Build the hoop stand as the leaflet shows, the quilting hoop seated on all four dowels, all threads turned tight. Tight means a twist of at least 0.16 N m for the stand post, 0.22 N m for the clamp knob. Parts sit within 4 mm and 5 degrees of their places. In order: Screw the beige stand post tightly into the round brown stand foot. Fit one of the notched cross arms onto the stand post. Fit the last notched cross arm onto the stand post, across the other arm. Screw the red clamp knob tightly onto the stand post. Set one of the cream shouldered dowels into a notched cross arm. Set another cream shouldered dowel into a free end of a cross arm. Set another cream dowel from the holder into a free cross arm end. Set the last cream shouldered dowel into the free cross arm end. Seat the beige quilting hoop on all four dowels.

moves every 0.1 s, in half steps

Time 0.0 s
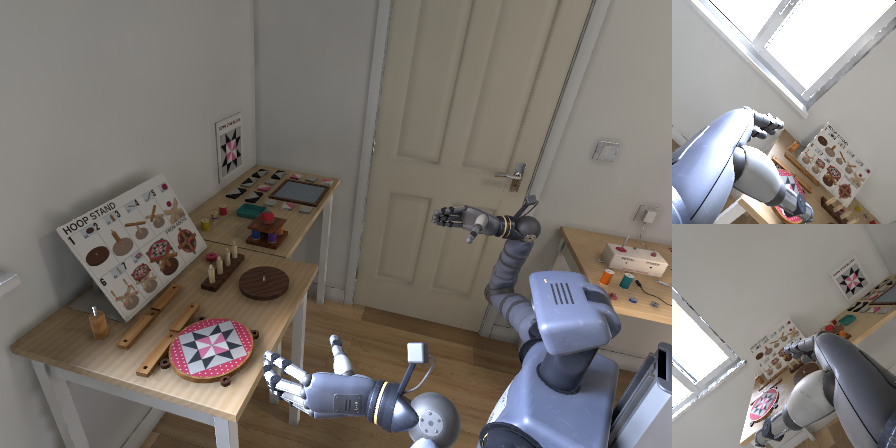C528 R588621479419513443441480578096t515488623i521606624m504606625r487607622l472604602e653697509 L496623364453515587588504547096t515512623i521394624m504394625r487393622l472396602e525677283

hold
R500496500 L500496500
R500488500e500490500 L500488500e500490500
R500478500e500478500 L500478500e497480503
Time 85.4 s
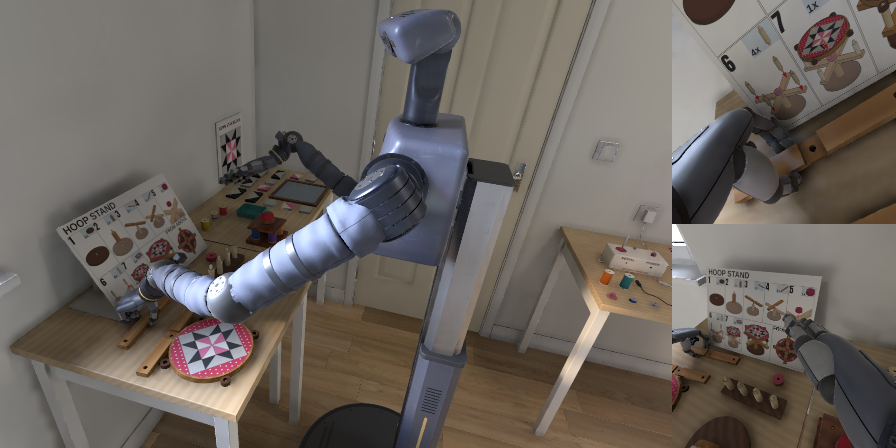C528 R439637546490577437401500517030t556604574i527643597m505653602r483645597l460620588e533638547 L384696452502600507598500481030t515476624i524431625m506431626r490459566l478461559e462621391

Lt500497500i500505500m500506500
Lt500497500i500505500m500506500
Lt500501500i500501500m500501499
L500500500t501487497i499505498m500505497r500500498l501500499
Lt502474492i498511496m500511495r500500497l501500497
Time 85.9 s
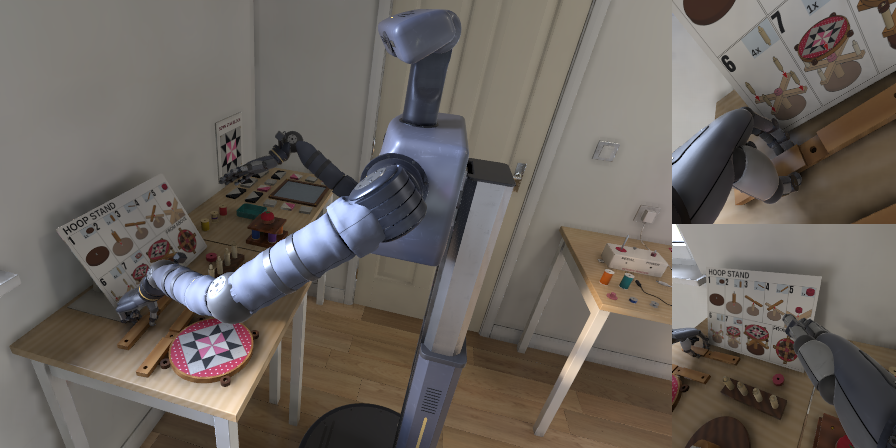C528 R439637546490577437401500517030t556604574i527643597m505653602r483645597l460620588e533638547 L384696452502600507598500481028t515477624i524434626m506434625r490459566l478461559e462621391

Lt503466488i498515495m499515494
Lt503468488r500500497l501500497
Lt503468488i498516495m499516494r500500497
Ll500500498
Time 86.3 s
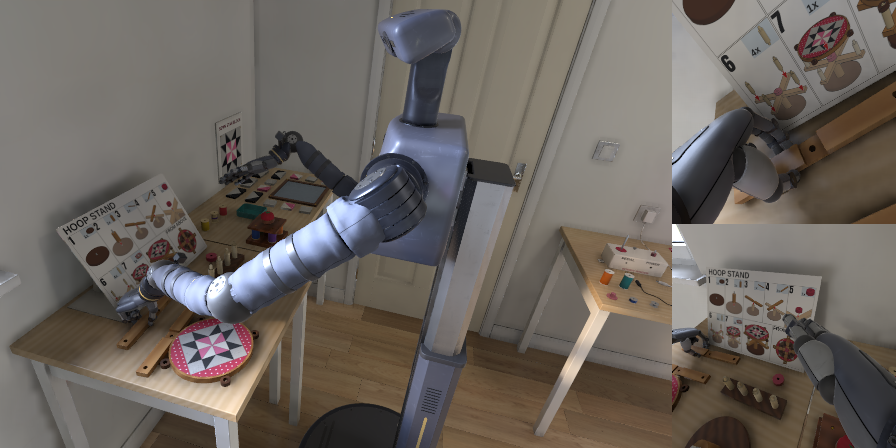C528 R439637546490577437401500517030t556604574i527643597m505653602r483645597l460620588e533638547 L384696452502600507598500481024t515473624i523434625m506434625r490460562l479461556e462621391

Lr500500497l500500498
hold
Lm499516493r500500497l500499498
L500490500
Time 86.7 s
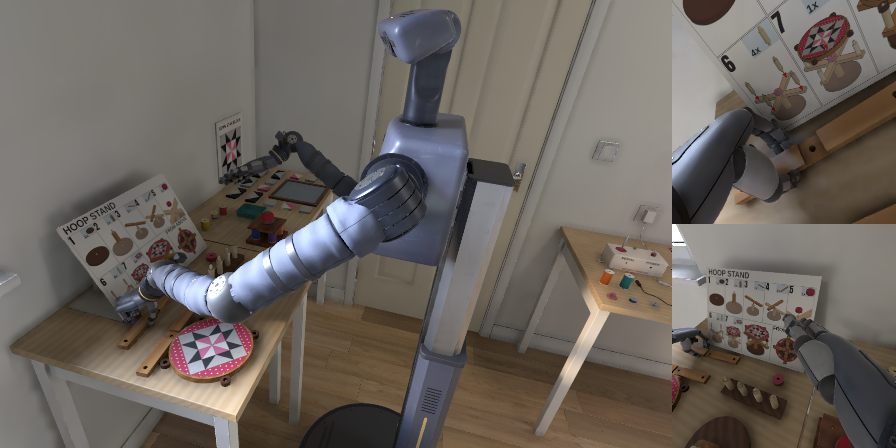C528 R439637546490577437401500517030t556604574i527643597m505653602r483645597l460620588e533638547 L384696452502600507598500481024t515474624i523434625m506435625r491460559l479460553e462621391

L500474500
L499456498i499517494r499499499l500499499
L500446500
L500456500
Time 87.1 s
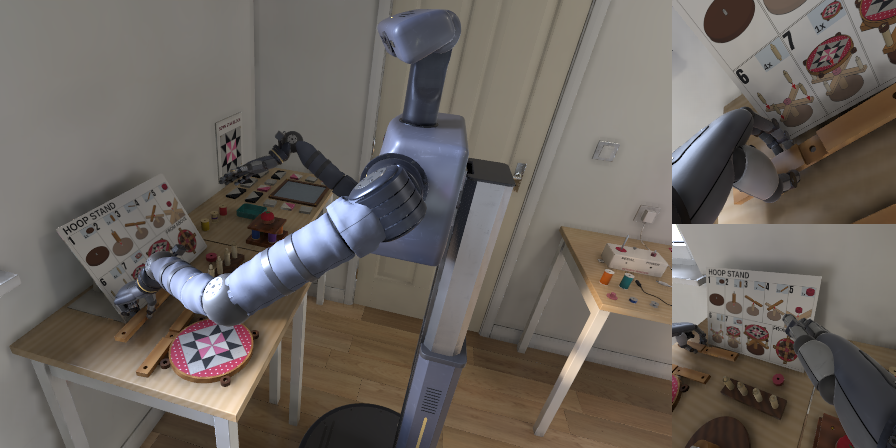C528 R439637546490577437401500517030t556604574i527643597m505653602r483645597l460620588e533638547 L384688452501600507598500481024t515474624i524435625m505435625r490459557l478459552e461619387

L500478500r500499499l500499499
L502494499500500500500
hold
Lr500498499
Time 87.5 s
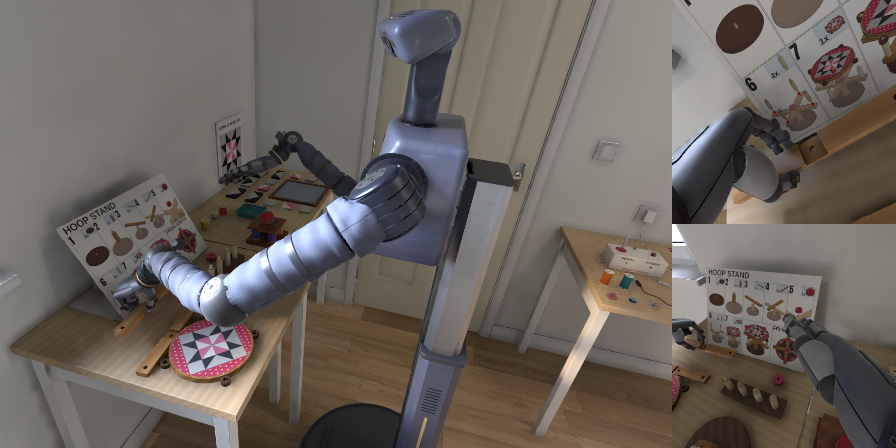C528 R439637546490577437401500517030t556604574i527643597m505653602r483645597l460620588e533638547 L384686452501600507598500481024t515474624i524435625m506435625r490458556l478458551e460618386

L511490506
L532470519
L552448534
L567434543e499494478
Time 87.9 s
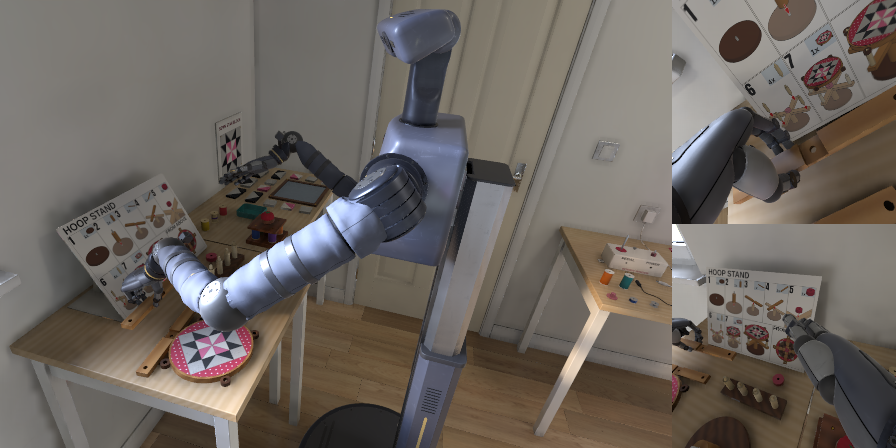C528 R439637545490577437401500517030t556604574i527643597m505653602r483645597l460620588e533638547 L390680456501600507598500481024t515474624i524435625m506435625r490457556l478458551e461618383

L577432547502502499500e499494483
L582440549e500498496
L589454553e504506509
L595468557e506514519
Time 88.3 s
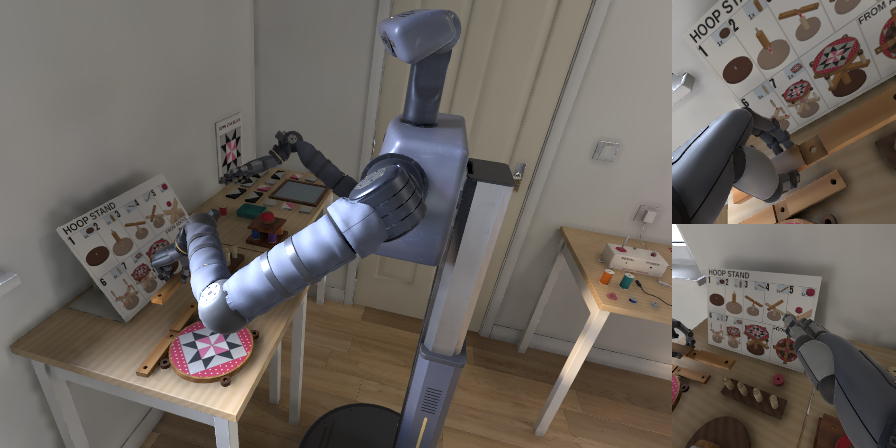C528 R439637545490577437401500517030t556604574i527643597m505653602r483645597l460620588e533638547 L407667466501600508598500480024t515474624i524435625m506435625r490457556l478458551e461618382

L598482560502502499500e508520529
L599492562
L598498560
L596500561
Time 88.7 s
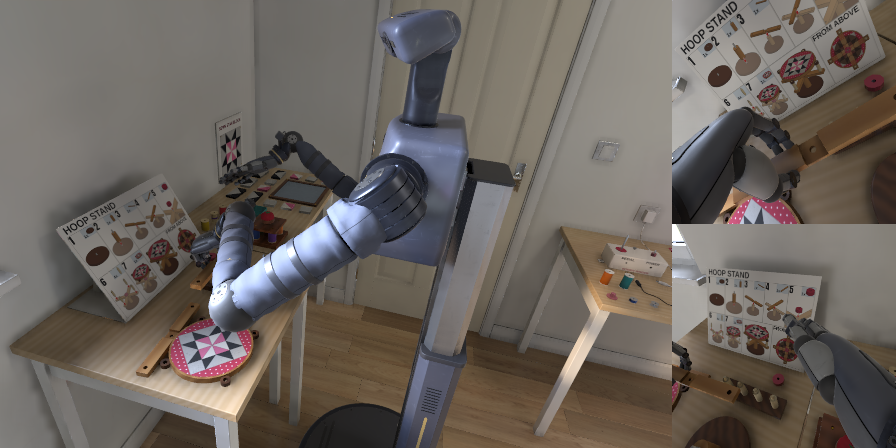C528 R439637546490577437401500517030t556604574i527643597m505653602r483645597l460620588e533638547 L428665479501600509598501480024t515474624i524435625m506435625r490457556l478458551e464623389

L598502560
L598500560502502499500e518522557
L592500556e518518556
L578498549e518516551
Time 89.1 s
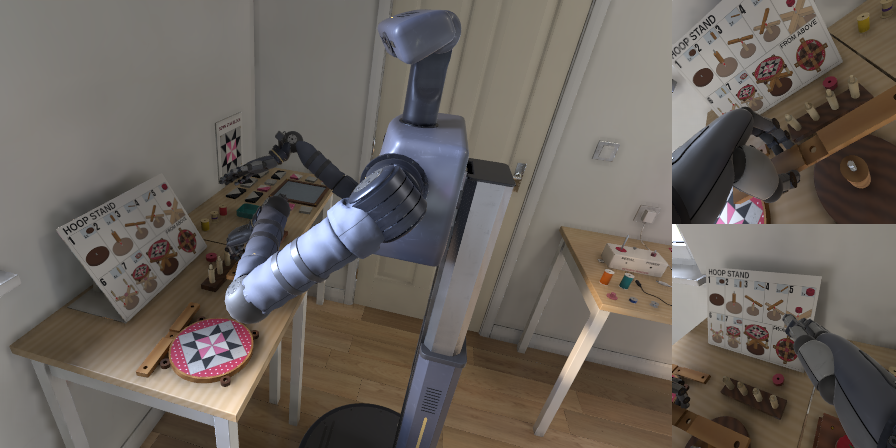C528 R439637546490577437401500517030t556604574i527643597m505653602r483645597l460620588e533638547 L448665491501600509598501479024t515474624i524435625m506435625r490457556l478458551e468628400

L556500533
L525500513
hold
hold
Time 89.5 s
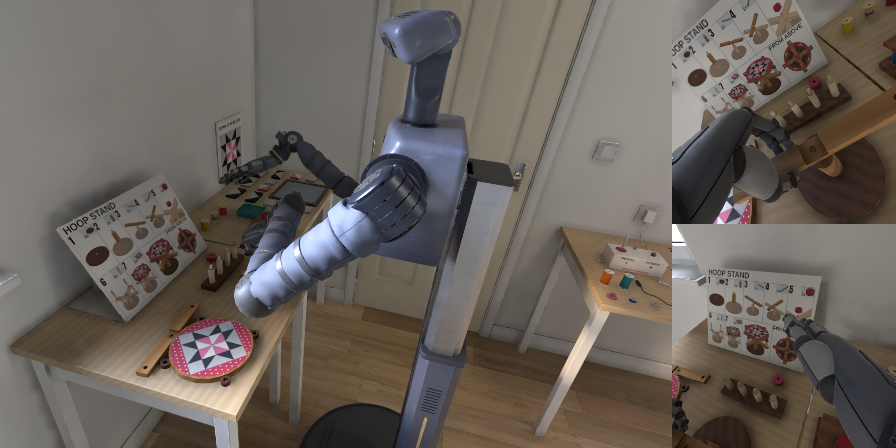C528 R439637546490577437401500517030t556604574i527643597m505653602r483645597l460620588e533638547 L455665495501600509598501479024t515474624i524435625m506435625r490457556l478458551e470630405

hold
hold
L499510503500502500500
L499518503500504500500
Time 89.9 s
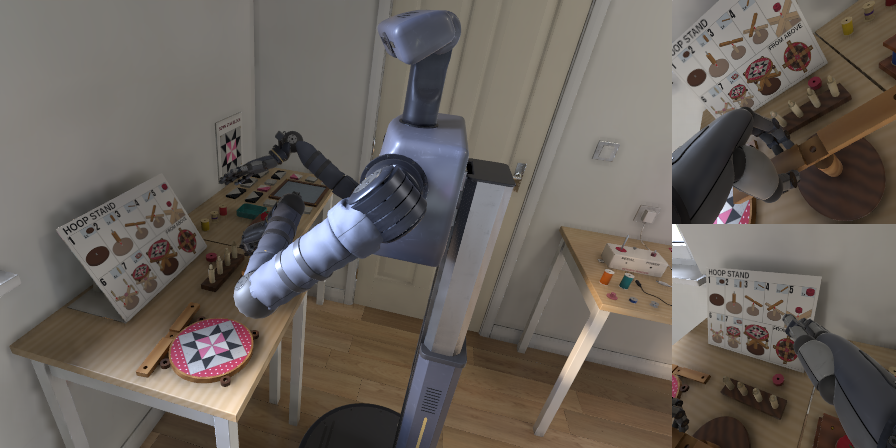C528 R439637546490577437401500517030t556604574i527643597m505653602r483645597l460620588e533638547 L455666495502600509598500478024t515474624i524435625m506435625r490457556l478458551e470630405

L500516500
hold
hold
hold
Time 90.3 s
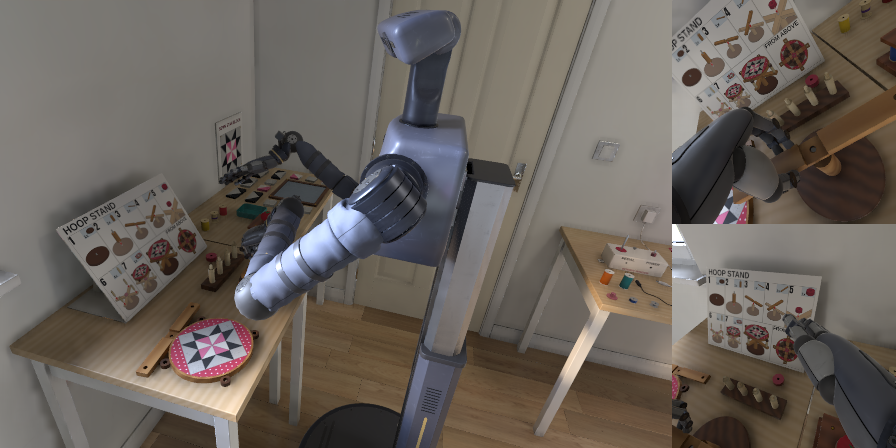C528 R439637546490577437401500517030t556604574i527643597m505653602r483645597l460620588e533638547 L455668495502600509597500477024t515474624i524435625m506435625r490457556l478458551e471631405

L500514500
L499528498501500497500t504467487i497517494
L499530498
L499520498t503475492i498513496m500512496
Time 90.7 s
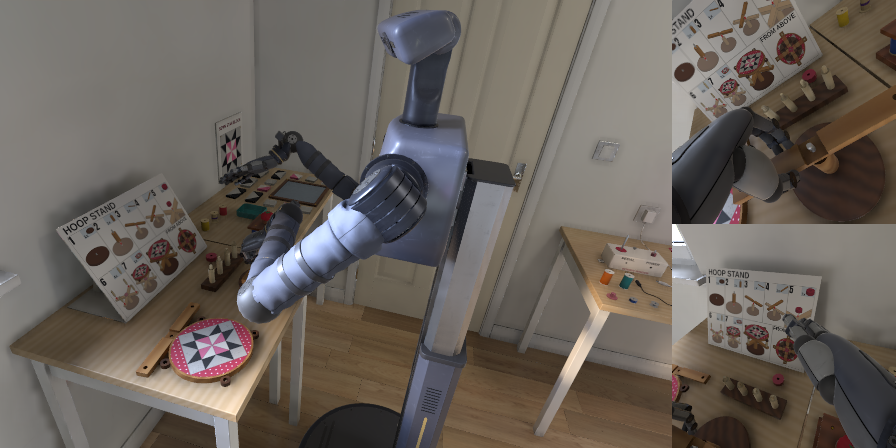C528 R439637546490577437401500517030t556604574i527643597m505653602r483645597l460620588e533638547 L455673495503600509597499477024t515474624i524435625m505435625r490457556l478458551e472632404

L500510500t501491498i500505499m500504499
Lt500501500i501499500m500499500
Lt500502500i500498500m500498500
Lt500503500i500497500m500497500
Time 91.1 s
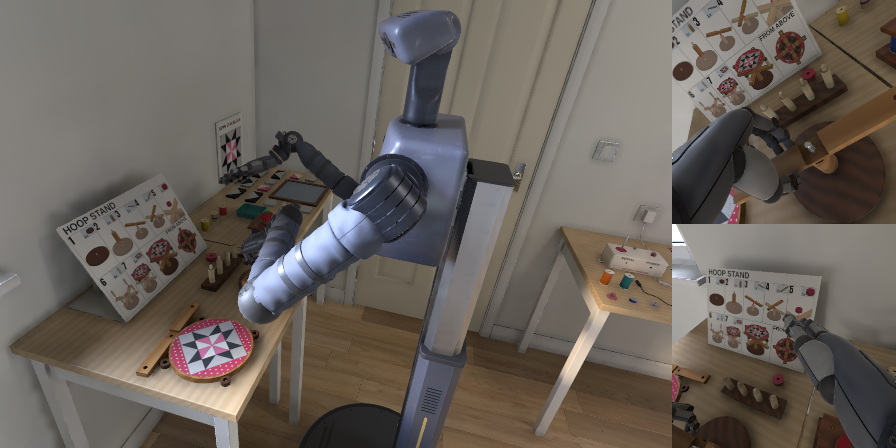C528 R439637546490577437401500517030t556604574i527643597m505653602r483645597l460620588e533638547 L455674495503600509597499477029t515477624i524433625m506433626r490457556l478458551e472632404

Lt500503500i500496500m500496500
Lt500506500i500494500m500494500r500502504l500502504
Lt500504500r500501503l500501503
Lt500502500i499497500r500502506l501502506
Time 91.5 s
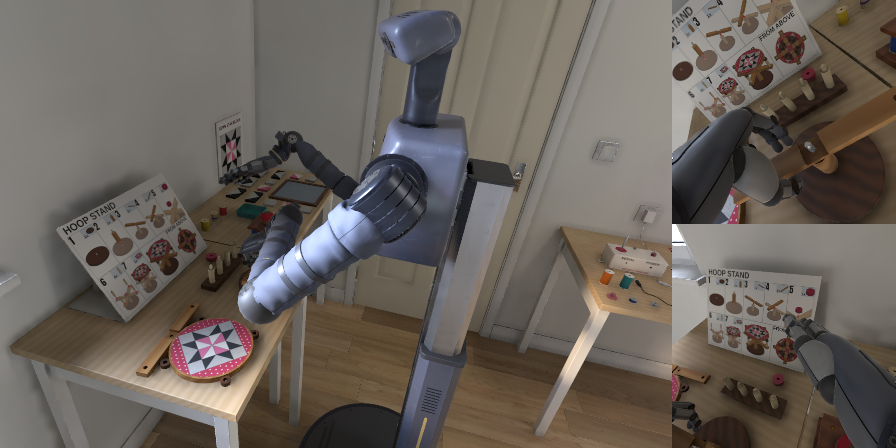C528 R439637546490577437401500517030t556604574i527643597m505653602r483645597l460620588e533638547 L455674495503600510597499477039t515481624i524427625m506427626r490458559l478460553e472632404

Lr500501504l500500503
Lr500500504l500500503
Lt500499500r500500502l500500502
Lr500500502
L500498500r500500502
Lr500500502l501500501
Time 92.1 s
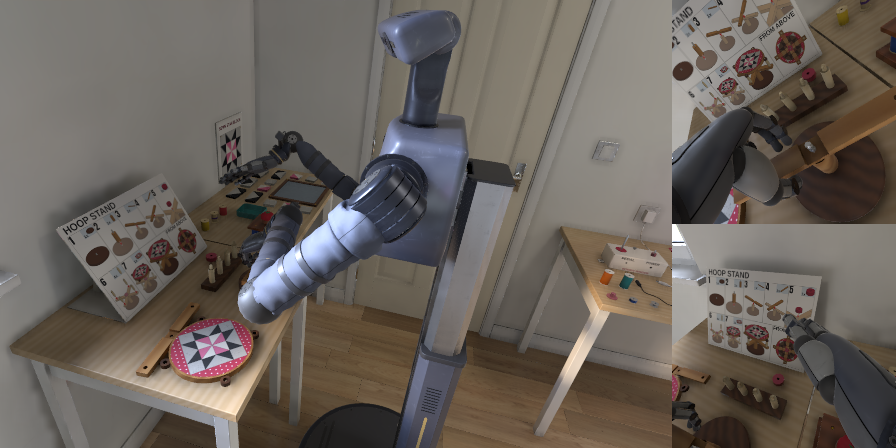C528 R439637546490577437401500517030t556604574i527643597m505653602r483645597l460620588e533638547 L455674495503600509597499477039t515481624i524426625m506426626r490459565l478460558e472632404

Lr500501501
Lr500501501
Ll500501501
hold
L500496500t500499500m501501500
L498474496i500501500
L492456491e483482496
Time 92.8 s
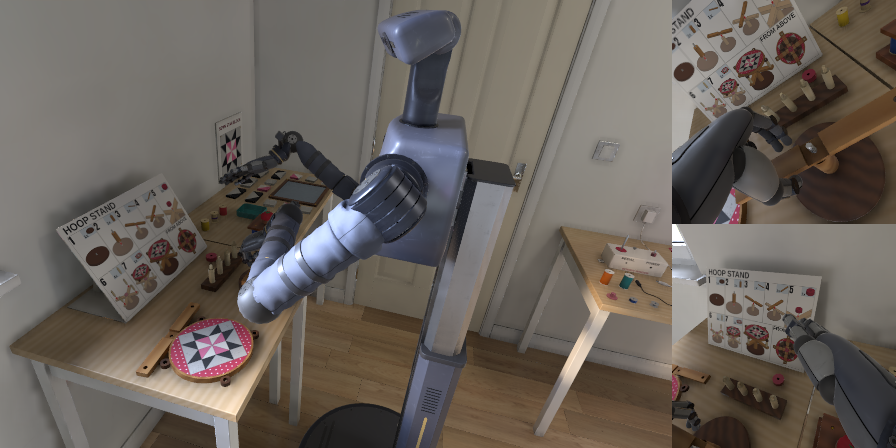C528 R439637546490577437401500517030t556604574i527643597m505653602r483645597l460620588e533638547 L455671495503599510597499477038t515480624i524426625m507427626r490460566l479461560e472632404

L465472469498498501500e477480473
L440500448e481484447
L425518432500498500500e487488434
L421522430500498500500e488486433
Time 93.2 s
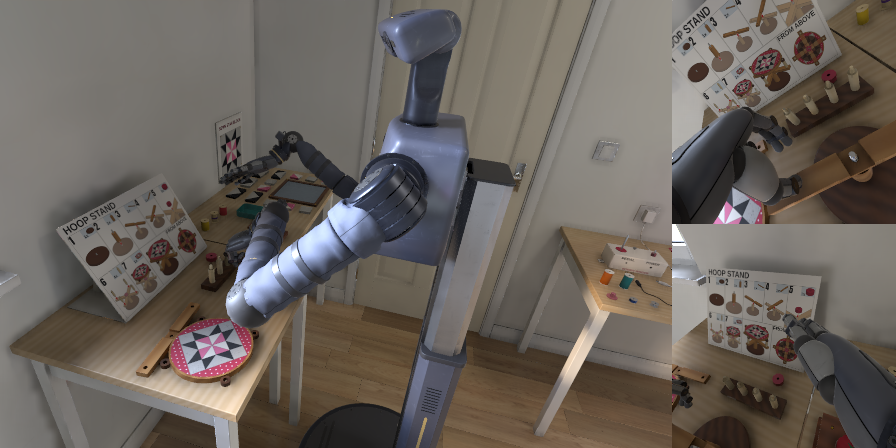C528 R439637546490577437401500517030t556604574i527643597m505653602r483645597l460620588e534638547 L444669486503600509598499478038t515480624i524427625m507427626r490460566l479461560e468628395

L421524430498498501500e490484437
L424524431498498501500e492482442
L425524432498496501500e496482445
L425524432e496484451
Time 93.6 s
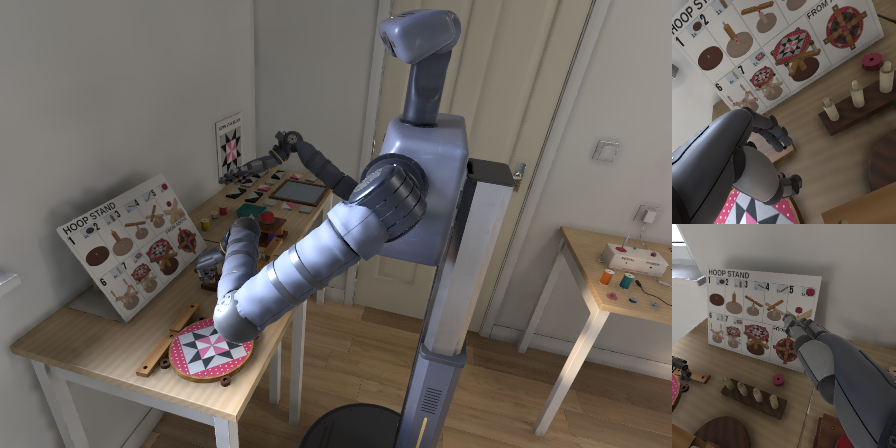C528 R439637546489577437401500517030t556604574i527643597m505653602r483645597l460620588e533638547 L427675471502600508598499480038t515480624i524427625m507427626r490460566l479461560e466625382

L424524431e496482456
L424524431499498503500e497482462
L432520440
L447516453498498501500
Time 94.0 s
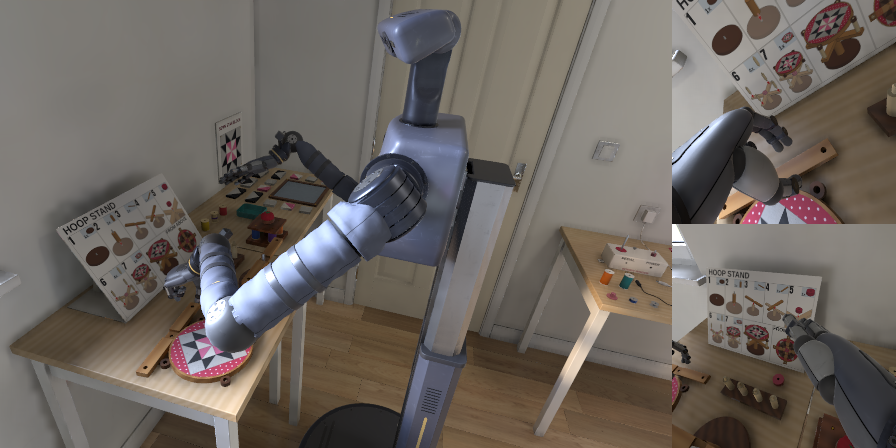C528 R439637545490577437401500517030t556604574i527643597m505653602r483645597l460620588e533638547 L413679458501600507598500481038t515480624i524427625m507427626r490460566l479461560e466621374

L469508474
hold
hold
L502500499
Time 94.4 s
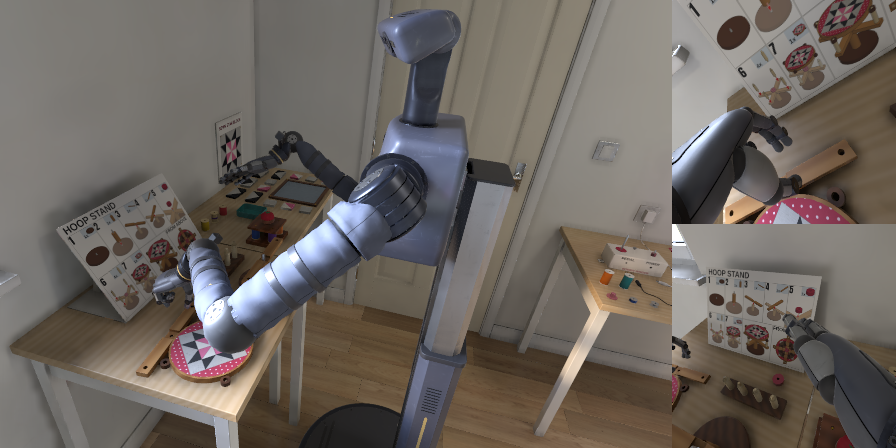C528 R439637546490577437401500517030t556604574i527643597m505653602r483645597l460620588e533638547 L408681454501600506598500482038t515480624i524427625m507427626r490460566l479461560e465620373

hold
hold
L502524499
L502548499
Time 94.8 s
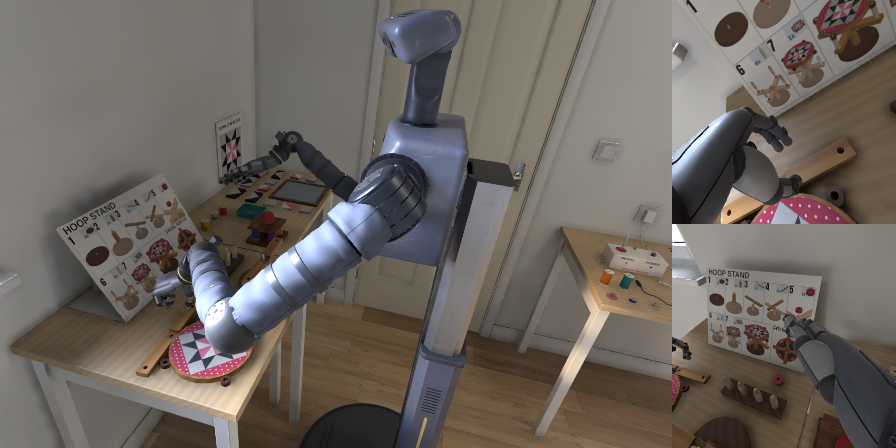C528 R439637545490577437401500517030t556604574i527643597m505653602r483645597l460620588e533638547 L408684453501600506598500482037t515480624i524427625m507427626r490460566l479461560e466621373

L502560499
L500556500
L502548499
L500534500
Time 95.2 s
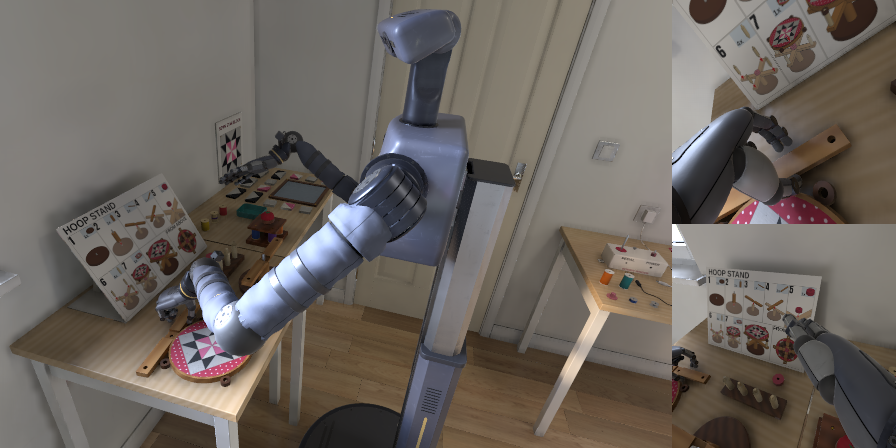C528 R439637546490577437401500517030t556604574i527643597m505653602r483645597l460620588e533638547 L408694454501600506598500482037t515480624i524427625m507427626r490460566l479461560e468625376

L502518499
hold
hold
Lm499499500
Lt500496500i500504500m499505500
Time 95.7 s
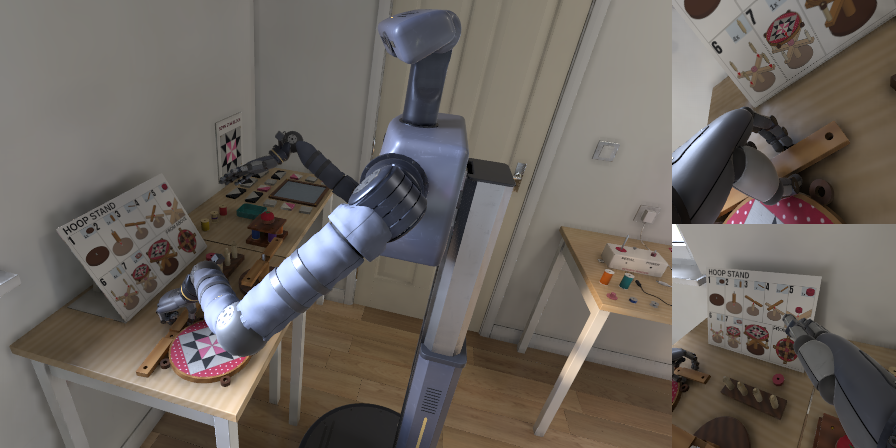C528 R439637546490577437401500517030t556604574i527643597m505653602r483645597l460620588e533638547 L408696454501600506598500482037t515479624i524427625m506427626r490460566l479461560e469626377

Li500505500
Lt500496500i500505500m500505500
Lt500496500i500505500m500506500
Lt500496500i500505500m500505500
Lt500499500i500501500m500501500
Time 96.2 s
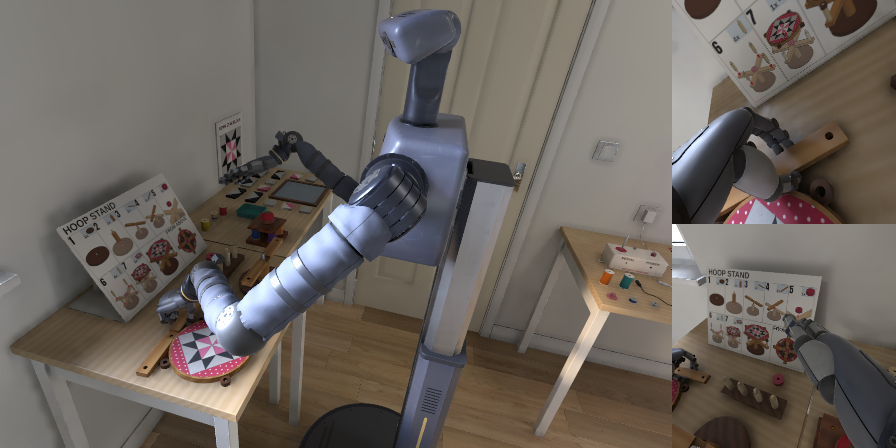C528 R439637546490577437401500517030t556604574i527643597m505653602r483645597l460620588e533638547 L408696454501600506598500482027t515476625i524434626m506434626r490460566l479461560e469626377

Lt501486496i499505498m500505497r500500498l500499498
Lt502474491i498511496m500511494r500500497l501500497
Lt503467487i498516495m500516493r500500497l501500497
Li498516495r500500497l501499497
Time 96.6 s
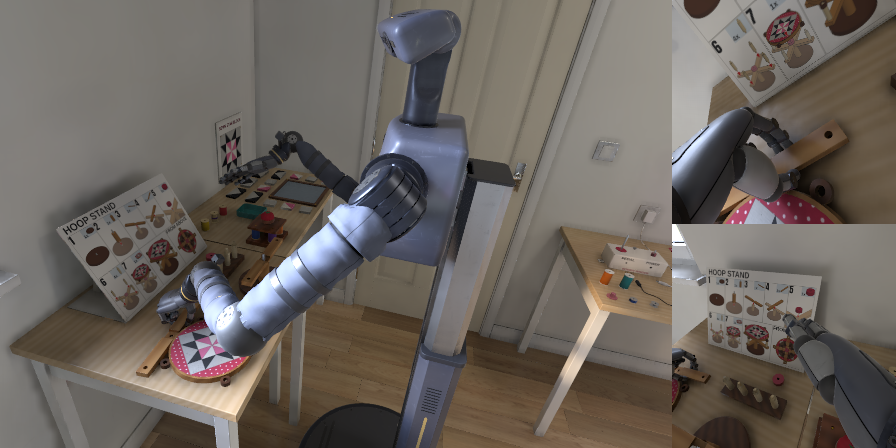C528 R439637546490577437401500517030t556604574i527643597m505653602r483645597l460620588e533638547 L408697454501600506598500482024t516473624i523434625m507434625r490460563l479461557e469626377

Li498517494r500500497l501500497
Lm498517493r500500497l500500498
Lr500500497l500500498
L498496501
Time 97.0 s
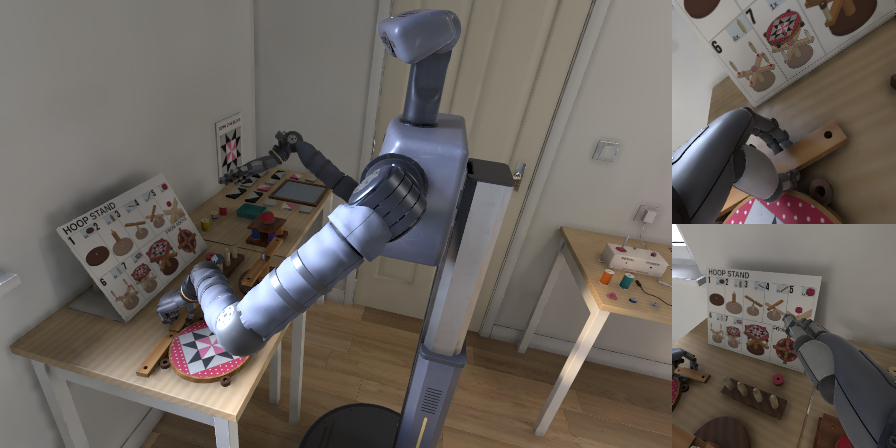C528 R439637546490577437401500517030t556604574i527643597m505653602r483645597l460620588e533638547 L408697454501600506598500482024t515473624i523434625m505434625r491460559l479460554e469626377

L498482501t503469488r500499497l500499498
L500464500e488484488
L501452497e487480484
L502450499r499499499l500499499e489482485
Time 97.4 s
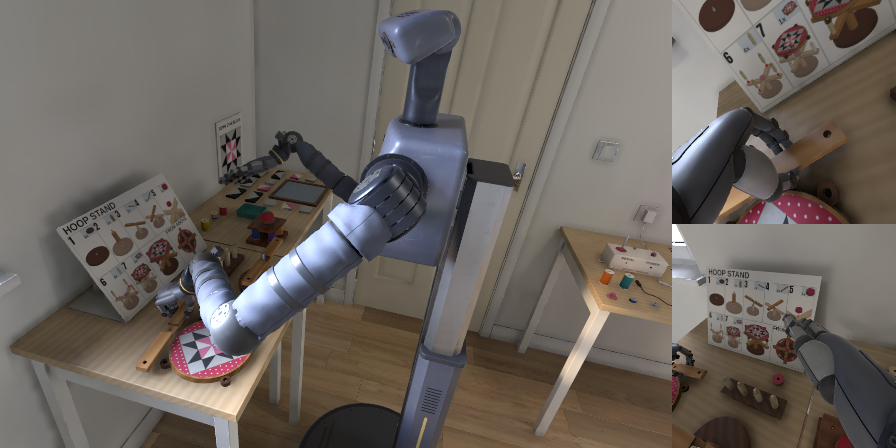C528 R439637546490577437401500517030t556604574i527643597m505653602r483645597l460620588e533638547 L408689454501600506598500482024t515473624i523434625m505434625r491459557l479459552e467623375

L500466500
L500486500
Lr500498499l500499499
L500500500
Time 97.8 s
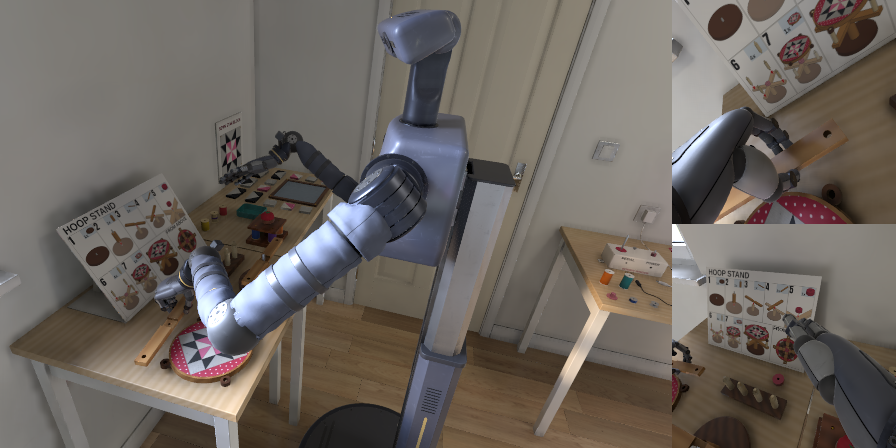C528 R439637546490577437401500517030t556604574i527643597m505653602r483645597l460620588e533638547 L408686454501600507598500482024t515473624i523434625m505434625r490457556l478458551e466622374

hold
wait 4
Rt503498501i500499502
Rt518481511i499491510m500494506r500491509l500500499
Rt521453530i498480518m501479516r502454523l502481512
